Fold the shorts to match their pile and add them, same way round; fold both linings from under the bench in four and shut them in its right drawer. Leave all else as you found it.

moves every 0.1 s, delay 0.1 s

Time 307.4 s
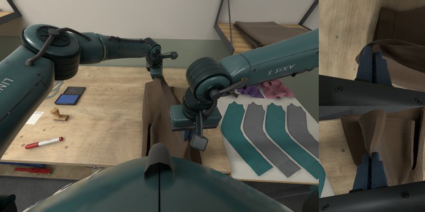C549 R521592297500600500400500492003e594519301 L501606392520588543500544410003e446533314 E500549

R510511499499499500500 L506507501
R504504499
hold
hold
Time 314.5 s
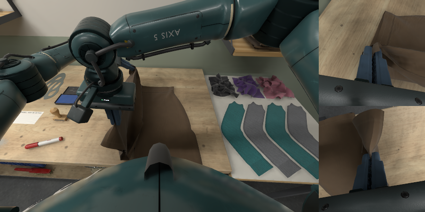C549 R468576302490599500401490500003e547513309 L464594397574563525521514403003e417547309 E500549

R501498501 L502497502495494485500e505517499
R501498501 L501497503494494485500
R500499501 L501499501496496490500
hold
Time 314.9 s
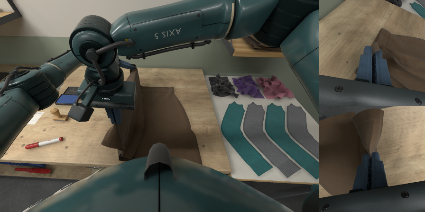C549 R468576303490599500401490500003e548513309 L465593398584547527531500405003e420554309 E500549

hold
L499500500
hold
hold
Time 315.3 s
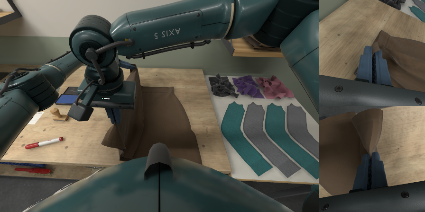C549 R468576303490599500401490500003e548513309 L464593398584547527531500405003e420554309 E500549

hold
R501499500
hold
hold
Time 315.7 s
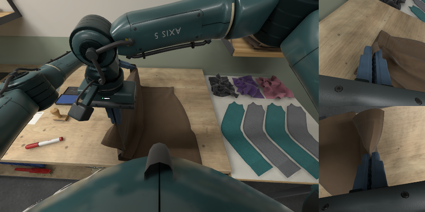C549 R469575303490599500401490500003e548512309 L464593398584547527531500405003e420554309 E500549

hold
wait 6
R504501500500500499500 L504501500504502503500
R508503500500500498500 L508501500509504506500
R511503500500500498500 L509501500512505507500
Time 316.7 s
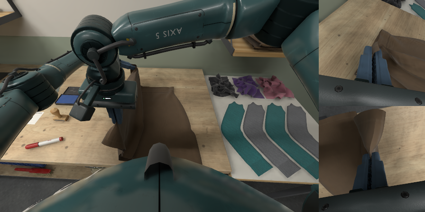C549 R470576303491600500400491500003e548512309 L466593398583548527528505404003e420554309 E500549

R511503500500499498500 L508502500512505507500
R511503500500499498500 L508502500511505507500
R510503500500500497500 L509501500511505507500
R510503500500500497500 L509501501512505507500
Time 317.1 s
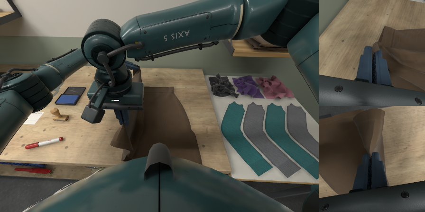C549 R475577303494600500400494499003e551512310 L470594398580553530518526405003e416554308 E500549

R511502500500500498500 L508501501512505507500
R511502500500499498500 L508502500511505506500
R510503500500499497500 L509502500511505507500
R510503500500500497500 L509502500511505507500
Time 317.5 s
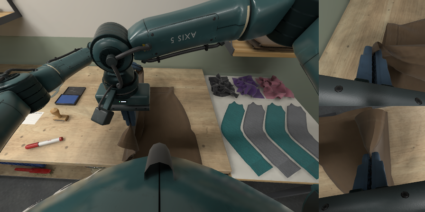C549 R479579303498600500400498498003e554512310 L474595398576555533507544410003e415554307 E500549

R511504500500500498500 L508501500511505507500
R513508499 L510504500507502506500
R514512499 L512506500503499505500
R515514499500499500500 L513508500501497505500
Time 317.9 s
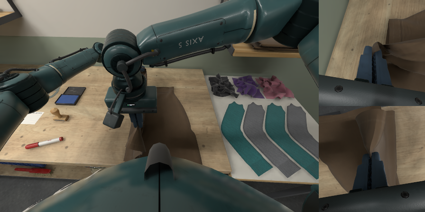C549 R484581303500600500400500498003e556513310 L477596398573558536500553415003e414554307 E500549

R515515500 L512508500501497505500
R515515500e511503500 L512508499501497505500
R514514499 L512508500501497505500
R515514499500499499500 L512508500501497505500
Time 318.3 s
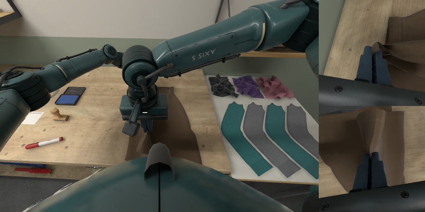C549 R491589303500600500400500498003e563516310 L483600398566563541500554416003e417553308 E500549

R515515499 L512508500501496505500
R515515500 L512509499501496505500
R515514500 L511510500500497505500
R514514499499499500500 L510511500500497505500e511493504
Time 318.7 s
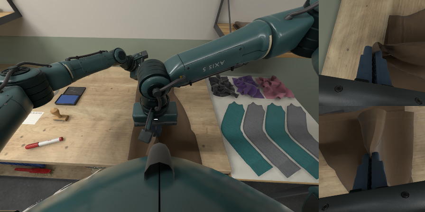C549 R498595302501600500400501497003e568519310 L489604397559568544500555416003e420551310 E500549

R514515499 L510511499501497505500
R515515499500499500500 L510510499501497505500
R514514500 L511510500501497505500
R514515500 L511511500501496505500
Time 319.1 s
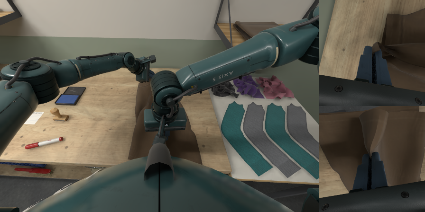C549 R504602302500600500400500495003e574522310 L493609397552572547500555417003e425549311 E500549

R515516500 L511511500501496505500
R516516499500499500500 L511511499501497505500
R516517499 L511512499501497505500
R516518499 L511512499500496505500
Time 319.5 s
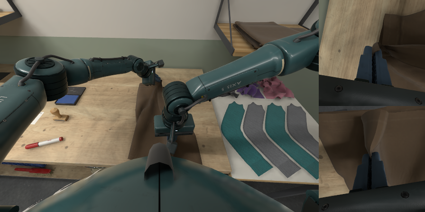C549 R511609302500600500400500495003e579526309 L498614397544575550500556417003e432547313 E500549

R517519499 L511512499500496505500
R517518499 L511512499500497505500
R515517500 L510511499501497505500
R509510500 L507507499
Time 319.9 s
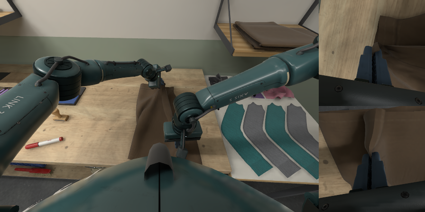C549 R518617302500600500400500495003e584530308 L503619396536578552500556417003e441548313 E500549

L502502500500499501500
R500500499
R500500500
hold
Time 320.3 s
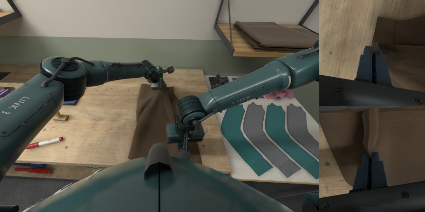C549 R518618302500600500400500495003e585531308 L503620396534578552500556417003e442548313 E500549

hold
L501500500
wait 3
R505504499e502498499 L504503501501500500500
R510508498 L508506501
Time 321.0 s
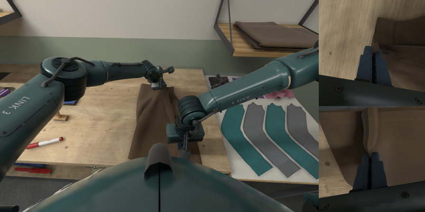C549 R519618302500600500400500495003e585531308 L504620396534578552500556417003e442548313 E500549

R513509498 L509507501502500501500e512504499
R513509497 L509505501e512502499
R512509498 L509505502e514504498
R512509498 L508506502501499500500e513506498
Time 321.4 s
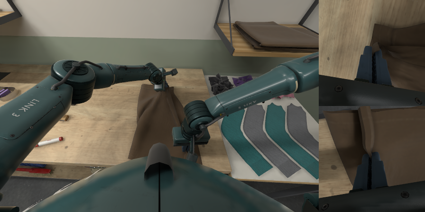C549 R525622301500600500400500495003e590532306 L508623397534577554499557418003e448550312 E500549

R513509498 L509506501502499500500
R512508497 L508506501
R507505498 L505504501501500501500
hold
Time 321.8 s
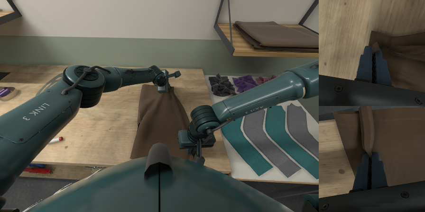C549 R529625300500600500400500495003e593533304 L511625397533577555500558419003e452553311 E500549

hold
hold
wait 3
R500500500500500500523
hold
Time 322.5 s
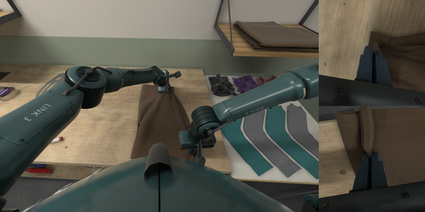C549 R529625300500600500400500495003e593533304 L511625397533577555500558419003e453553311 E500549

hold
hold
hold
hold
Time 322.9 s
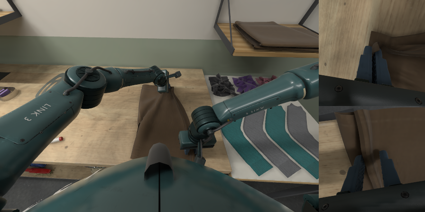C549 R529625300500600500400500495026e593533304 L511625397533577555500559419003e453553311 E500549

R501501500
R503503500
R505505500
R508504500
R511501500e516507491
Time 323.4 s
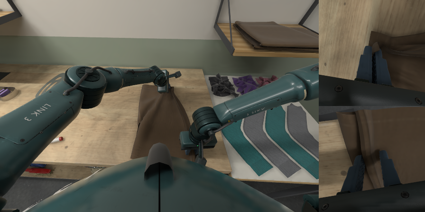C549 R531627300500600500400500495026e595534303 L511625397533577555500559419003e453553311 E500549

R513500500e517508489
R514501500e516505489
R514501500
R513500500
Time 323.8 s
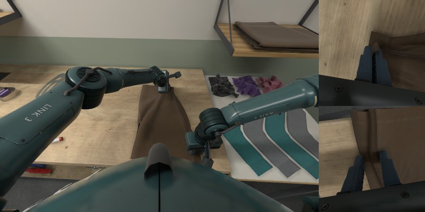C549 R536627300500600500400500495026e601537299 L511625397533577555500559419003e453553311 E500549

R513500500
R512498501e514503489
R508490504e513503488
R504482507e510497491
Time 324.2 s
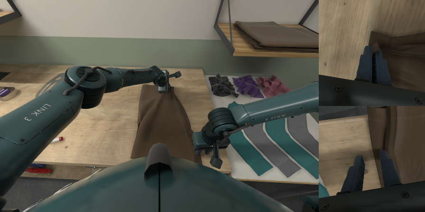C549 R542626300500600500400500495026e608537293 L511625397533577555500559419003e453553311 E500549

R502478509e507488494
R502478508
R503479508
R503481507
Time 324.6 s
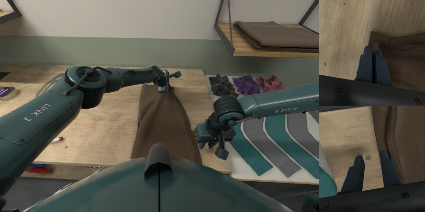C549 R543617304500600500400500495026e610532291 L511625397533577555500559419003e453553311 E500549

R501489504
hold
hold
hold
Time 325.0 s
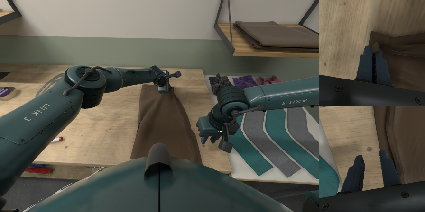C549 R543613305500600500400500495026e611530290 L511625397533577555500559419003e453553311 E500549

hold
L500500500500500500527
hold
hold
hold
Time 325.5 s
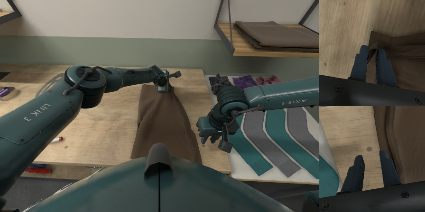C549 R543613305500600500400500495026e611530290 L511625397533577555500558419023e453553311 E500549

hold
hold
hold
L502499503502500500500
L503498506504500499500
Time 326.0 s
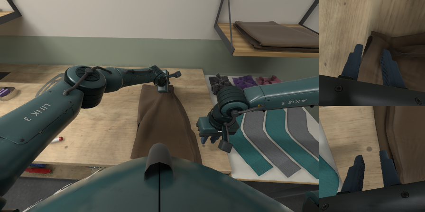C549 R543613305500600500400500495026e611530290 L511624398533576556500560420030e453553311 E500549

L503498508505500499500
L502498509505501499500
L503498508505501500500
L504498508506500500500
